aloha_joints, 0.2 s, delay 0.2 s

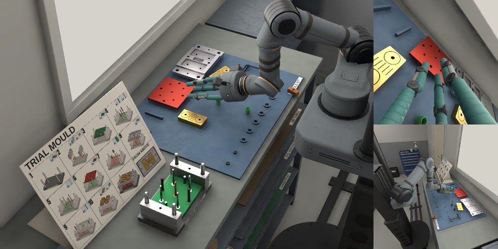R joints 85 -121 56 128 60 -81 117, 564 4 73, 91 -1 -42, 42 -3 91, 31. Torso joints 782. Base. Camera -127 1411 1331, 34 -66 -67, -89 -45 -1
[1.475, -2.118, 0.979, 2.239, 1.046, -1.421, 2.046, 0.24, 0.782, 0.000, 0.000, 0.000]

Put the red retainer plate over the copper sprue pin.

[1.473, -2.104, 1.005, 2.219, 1.034, -1.422, 2.047, 0.24, 0.782, 0.000, 0.000, 0.000]
